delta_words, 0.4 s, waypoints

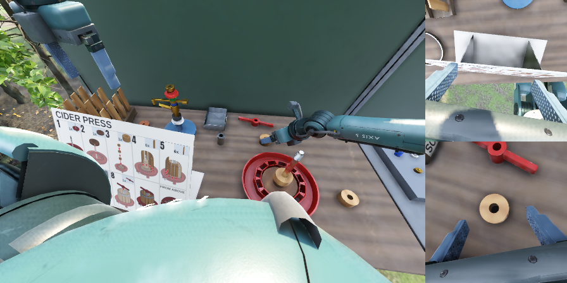R 247 476 417, -24 83 50, 90 0 43, 86. L -262 168 321, 0 100 0, 93 0 -37, 110. Base. Head 22 50. Camera 536, 0 77 64, 100 0 0

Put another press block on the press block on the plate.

R left 10 down 30 away 15 tipaway 0 L right 0 B500500500 E500500
